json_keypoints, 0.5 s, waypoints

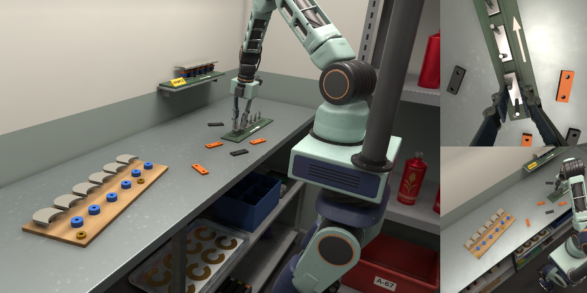R 481 -310 50, 9 -5 -99, -100 -1 -9, 23. Base. Camera -156 963 531, 46 -80 -38, -86 -51 6
{"arm": {"points": [470.3, -303.7, 169.5, 502.4, -309.6, 52.1, 459.4, -309.9, 48.2]}, "base": [0.0, 0.0, 0.000]}

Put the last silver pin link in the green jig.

{"arm": {"points": [470.3, -303.5, 162.9, 496.9, -309.7, 44.9, 464.8, -309.9, 42.1]}, "base": [0.0, -0.1, 0.000]}
